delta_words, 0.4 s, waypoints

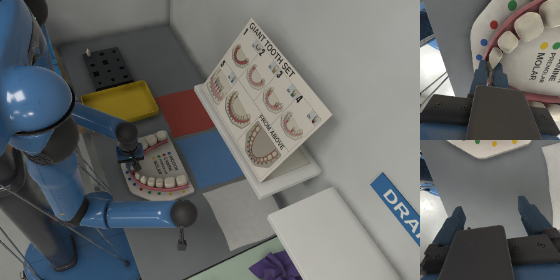R -2 1114 466, -12 93 34, 94 0 33, 94. L -179 1197 703, 0 100 0, 97 0 25, 15. Base. Camera 1252, 9 81 58, 99 -10 0

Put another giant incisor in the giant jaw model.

R right 0 tipaway 0 L down 5 close 15 B500501500
